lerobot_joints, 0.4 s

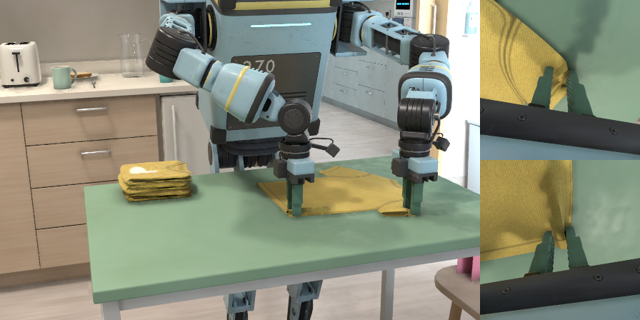R joints 107 20 -114 82 -92 65 -26, 521 -108 14, 1 -1 -100, 100 0 1, 18. L joints 98 16 -100 57 87 -73 -47, 601 138 14, 0 0 -100, 100 0 0, 20. Torso joints 454. Base. Camera 1698 -566 469, -93 26 -26, 28 96 -2
{"right_j1.pos": 106.6, "right_j2.pos": 19.7, "right_j3.pos": -113.9, "right_j4.pos": 82.0, "right_j5.pos": -91.6, "right_j6.pos": 64.9, "right_j7.pos": -26.1, "right_grip.pos": 16, "left_j1.pos": 98.3, "left_j2.pos": 16.0, "left_j3.pos": -99.5, "left_j4.pos": 57.2, "left_j5.pos": 86.8, "left_j6.pos": -72.8, "left_j7.pos": -47.2, "left_grip.pos": 18, "t1.pos": 453.7, "forward.pos": 0.0, "left.pos": 0.0, "turn_left.pos": 0.0}

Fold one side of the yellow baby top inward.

{"right_j1.pos": 106.5, "right_j2.pos": 20.2, "right_j3.pos": -114.2, "right_j4.pos": 83.3, "right_j5.pos": -92.3, "right_j6.pos": 64.4, "right_j7.pos": -25.1, "right_grip.pos": 9, "left_j1.pos": 98.3, "left_j2.pos": 17.1, "left_j3.pos": -99.7, "left_j4.pos": 59.6, "left_j5.pos": 86.2, "left_j6.pos": -72.5, "left_j7.pos": -45.6, "left_grip.pos": 10, "t1.pos": 453.2, "forward.pos": -0.1, "left.pos": 0.1, "turn_left.pos": 0.0}
